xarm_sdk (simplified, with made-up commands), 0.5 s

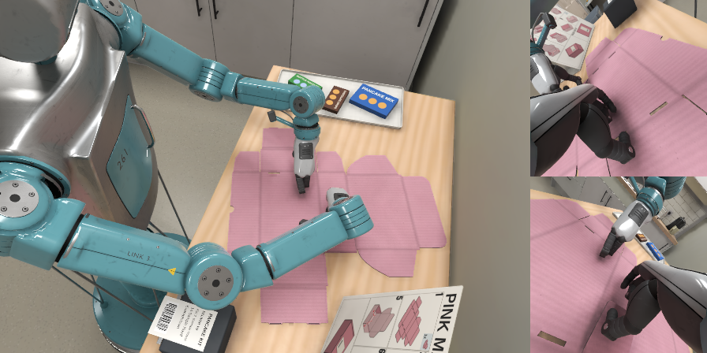R 577 -45 19, 0 0 -100, 14 99 0, 29, tips 17 16 107, 16 77 107, 6 44 75. L 509 89 3, 0 14 -99, -6 99 14, 28, tips 16 -17 107, 16 -76 107, 6 -44 74. Base. Camera 419 -512 848, 0 58 -81, 100 0 0
right.set_servo_cartesian([577.4, -45.1, 19.3, -179.9, -0.1, 172.2])
right.set_gripper_position(257)
right.move_thumb(16.8, 16.2, 106.8)
right.move_index(16.1, 76.9, 107.5)
right.move_middle(6.1, 43.6, 74.6)
left.set_servo_cartesian([509.1, 89.5, 2.5, 172.0, 0.5, -176.8])
left.set_gripper_position(249)
left.move_thumb(15.9, -17.0, 106.7)
left.move_index(16.1, -76.5, 107.2)
left.move_middle(6.1, -43.7, 74.0)
base.move(0.0, 0.0, 0.0)

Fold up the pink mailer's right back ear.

right.set_servo_cartesian([579.4, -40.1, 3.0, -179.8, -0.2, 172.1])
right.move_thumb(15.6, 16.3, 107.1)
right.move_index(16.1, 77.3, 107.0)
right.move_middle(6.1, 43.6, 74.7)
left.set_servo_cartesian([508.4, 93.1, -11.2, 170.0, 0.1, -176.4])
left.set_gripper_position(310)
left.move_thumb(15.5, -16.4, 106.4)
left.move_index(13.4, -88.6, 112.2)
left.move_middle(6.1, -43.7, 74.1)
base.move(0.1, 0.2, 0.0)
